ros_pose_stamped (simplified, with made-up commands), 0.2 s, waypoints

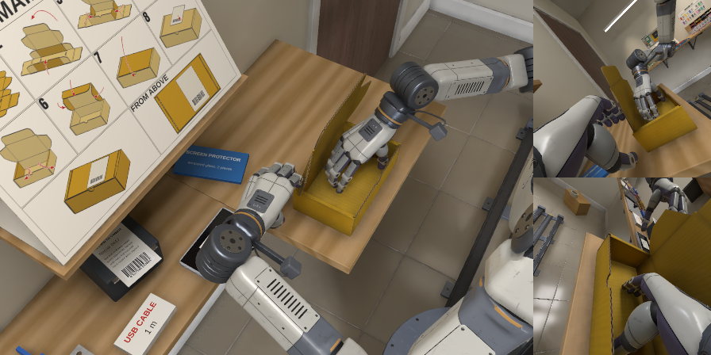R 410 -44 835, 2 2 -100, 44 90 3, 96, tips 16 -10 123, 21 103 125, 4 103 125, -13 104 121, -27 101 104. L 474 149 929, 4 -58 -81, -6 81 -58, 59, tips 15 -9 124, 20 -81 125, 4 -84 125, -12 -84 122, -27 -87 109. Base. Camera 176 699 1809, 32 -52 -79, -85 -53 0
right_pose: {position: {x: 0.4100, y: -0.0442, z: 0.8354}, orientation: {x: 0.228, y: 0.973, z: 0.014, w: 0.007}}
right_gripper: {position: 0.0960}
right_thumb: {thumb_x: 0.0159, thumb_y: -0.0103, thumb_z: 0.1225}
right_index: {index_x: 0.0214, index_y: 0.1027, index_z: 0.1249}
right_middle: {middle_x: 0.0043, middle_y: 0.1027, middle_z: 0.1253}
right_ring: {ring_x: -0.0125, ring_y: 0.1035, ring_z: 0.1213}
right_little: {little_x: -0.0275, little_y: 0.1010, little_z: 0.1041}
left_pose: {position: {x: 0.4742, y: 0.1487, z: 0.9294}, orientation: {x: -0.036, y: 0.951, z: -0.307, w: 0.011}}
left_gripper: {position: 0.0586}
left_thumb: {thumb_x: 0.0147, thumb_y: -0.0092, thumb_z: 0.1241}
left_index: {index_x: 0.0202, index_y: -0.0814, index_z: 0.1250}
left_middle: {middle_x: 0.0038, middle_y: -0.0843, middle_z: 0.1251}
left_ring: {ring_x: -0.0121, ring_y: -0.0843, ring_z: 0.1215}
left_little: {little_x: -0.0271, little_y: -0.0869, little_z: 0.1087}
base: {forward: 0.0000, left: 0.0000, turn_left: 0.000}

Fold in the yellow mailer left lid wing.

right_pose: {position: {x: 0.4080, y: -0.0466, z: 0.8248}, orientation: {x: 0.229, y: 0.973, z: 0.008, w: 0.002}}
right_gripper: {position: 0.0829}
right_thumb: {thumb_x: 0.0182, thumb_y: -0.0054, thumb_z: 0.1235}
right_middle: {middle_x: 0.0034, middle_y: 0.0970, middle_z: 0.1264}
right_little: {little_x: -0.0279, little_y: 0.1021, little_z: 0.1029}
left_pose: {position: {x: 0.4525, y: 0.1275, z: 0.9283}, orientation: {x: -0.115, y: 0.945, z: -0.305, w: 0.037}}
left_gripper: {position: 0.0599}
left_thumb: {thumb_x: 0.0148, thumb_y: -0.0093, thumb_z: 0.1241}
left_index: {index_x: 0.0212, index_y: -0.0843, index_z: 0.1251}
left_middle: {middle_x: 0.0042, middle_y: -0.0849, middle_z: 0.1249}
base: {forward: -0.0001, left: -0.0002, turn_left: 0.000}
